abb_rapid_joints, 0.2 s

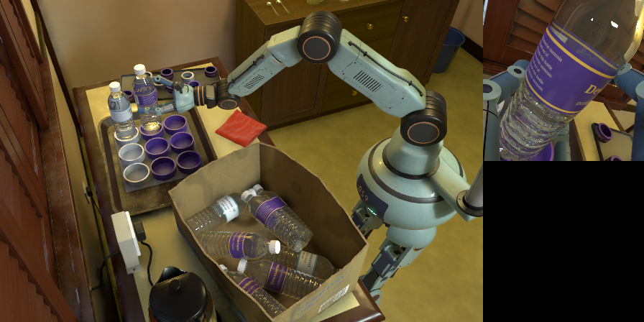R joints 39 47 90 -24 -51 108, 661 -447 154, 93 -35 -5, -35 -94 0, 75, tips 0 -46 152, 37 23 146, -41 21 146. Torso joints 316. Base. Camera 835 645 1021, -28 -62 -73, -91 41 0
MoveAbsJ [39.4,47.3,89.7,-24.4,-51.0,108.2], vmax, fine, tool0;
g_MoveTo 74.9;
Set_thumb [0.0,-46.1,152.4];
Set_index [37.4,22.6,146.2];
Set_middle [-41.3,21.5,146.3];
Set_torso [315.6];
Set_base [0.0,0.0,0.0];

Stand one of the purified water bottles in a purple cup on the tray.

MoveAbsJ [40.8,51.0,86.2,-25.7,-52.4,108.0], vmax, fine, tool0;
g_MoveTo 59.9;
Set_thumb [0.0,-25.2,149.8];
Set_index [36.4,9.6,144.5];
Set_middle [-34.0,5.5,143.3];
Set_base [0.0,0.1,0.0];
